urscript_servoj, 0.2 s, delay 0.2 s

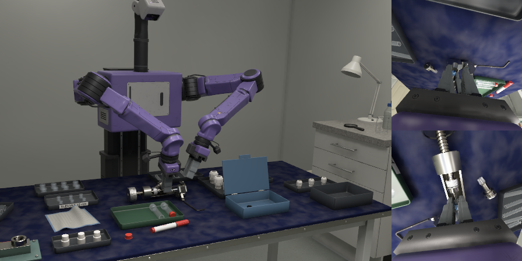R joints 103 18 53 108 -54 -64 10, 355 -31 38, -23 5 -97, -96 13 24, 13. L joints 108 42 51 125 -70 -45 -16, 368 61 85, -6 -40 -91, 99 -15 0, 25. Torso joints 734. Base. Camera 1720 -790 581, -82 53 -20, 54 84 4
servoj([1.7895, 0.3084, 0.9194, 1.8782, -0.9351, -1.1103, 0.1828]) # right
rq_move(219) # right
servoj([1.8801, 0.7417, 0.8920, 2.1754, -1.2237, -0.7833, -0.2848]) # left
rq_move(188) # left
set_torso([0.734])
set_base([0.000, 0.000, 0.0000])

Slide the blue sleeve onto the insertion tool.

servoj([1.7882, 0.3096, 0.9195, 1.8701, -0.9289, -1.1141, 0.1740]) # right
rq_move(228) # right
servoj([1.8798, 0.7418, 0.8923, 2.1748, -1.2230, -0.7834, -0.2857]) # left
set_base([0.000, 0.000, 0.0001])
